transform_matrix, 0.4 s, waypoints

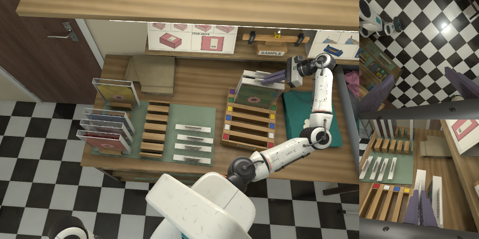R 215 -685 305, 58 34 -74, 50 -87 0, 5. L 259 529 332, 8 -6 -100, -6 100 -6, 128. Base. Camera 109 22 1253, 26 -29 -92, -74 -67 -1
right matrix: 0.638 0.501 0.584 0.215 0.372 -0.865 0.335 -0.685 0.674 0.004 -0.739 0.305; gripper: 0.005
left matrix: -0.995 -0.065 0.081 0.259 -0.070 0.996 -0.057 0.529 -0.077 -0.062 -0.995 0.332; gripper: 0.128
base: 0.000 0.000 0.000

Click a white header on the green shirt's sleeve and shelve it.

right matrix: 0.626 0.501 0.598 0.209 0.369 -0.865 0.339 -0.689 0.687 0.009 -0.726 0.287; gripper: 0.000
